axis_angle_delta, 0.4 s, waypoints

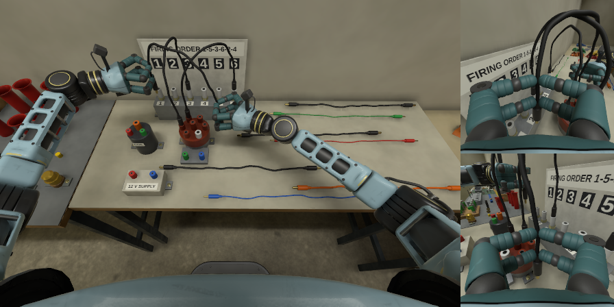R 565 49 146, 50 86 -12, 86 -51 0, 1, tips 19 -7 110, 19 10 110, -19 9 110, -19 -8 110. L 633 215 221, 45 -89 -7, -89 -45 0, 1, tips 19 9 109, 19 -8 109, -19 -9 109, -19 10 109. Base. Head 0 57. Camera 125 1 572, 54 0 -84, 0 -100 0

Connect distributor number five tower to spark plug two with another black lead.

right position: 1.1 4.2 3.0; rotation: 0.30 -0.12 0.95 17.0; gripper: 0.0; thumb: 0.0 1.1 -0.9; index: 0.0 -1.5 -1.3; middle: 0.0 -1.5 -1.3; ring: 0.0 1.5 -1.3
left position: 4.0 -1.6 -0.4; rotation: -0.27 -0.20 0.94 11.0; gripper: 0.0; thumb: 0.0 -0.9 -0.7; index: 0.0 1.3 -1.1; middle: 0.0 1.3 -1.1; ring: 0.0 -1.3 -1.0
base: 0.0 0.0 0.0
head: -0.1 0.0
